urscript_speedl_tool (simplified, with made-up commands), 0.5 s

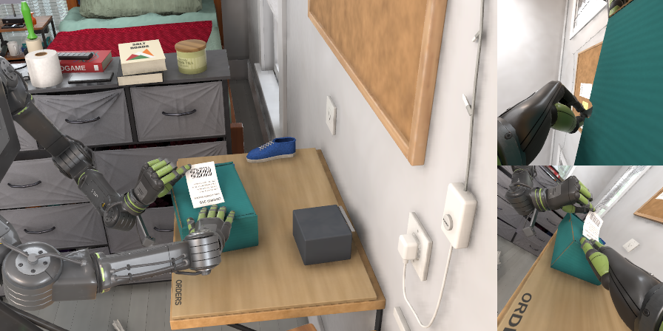R -120 791 961, 4 93 37, 0 -37 93, 30, tips 55 104 74, 27 144 96, 4 154 101, -18 144 97, -40 124 85. L -181 672 1138, 83 -29 48, -9 78 62, 0, tips 16 -37 123, 18 -47 124, 6 -45 63, -10 -43 56, -22 -41 51. Base. Camera 836, -2 51 86, 100 4 0

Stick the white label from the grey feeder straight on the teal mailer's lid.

right: speedl(in_tool([0.000, 0.000, 0.000, 0.00, 0.00, 0.00]), a=5)
right: rq_move(182)
right: set_thumb([0.000, 0.001, 0.002])
right: set_index([0.000, 0.000, 0.001])
right: set_middle([0.002, 0.001, -0.003])
right: set_ring([0.000, -0.002, 0.001])
right: set_little([0.000, 0.000, 0.000])
left: speedl(in_tool([0.004, 0.007, -0.004, 0.08, 0.01, 0.01]), a=5)
left: rq_move(255)
left: set_thumb([0.000, 0.000, 0.000])
left: set_index([0.000, 0.000, 0.000])
left: set_middle([0.000, 0.000, 0.000])
left: set_ring([0.000, 0.000, 0.000])
left: set_little([0.000, 0.000, 0.000])
set_base([0.000, 0.000, 0.000])
